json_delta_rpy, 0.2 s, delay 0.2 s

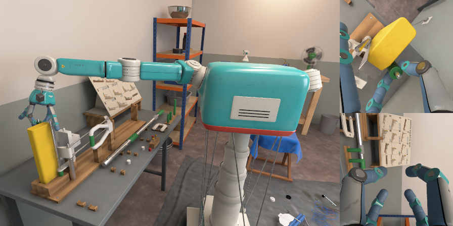R 307 125 243, 3 100 -3, 71 0 70, 42, tips 0 -28 123, 28 0 123, 0 28 123, -28 0 123. L -321 819 262, -32 13 -94, -91 22 34, 12, tips 0 12 123, 87 0 116, 0 -13 123, -89 0 115. Base. Camera -920 295 584, 93 7 -37, 9 -99 4

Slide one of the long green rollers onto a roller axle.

{"right": {"position": {"x": 0.0, "y": 0.1, "z": -3.4}}, "left": {"position": {"x": 0.4, "y": 0.0, "z": -4.4}, "grip": 0.00}}
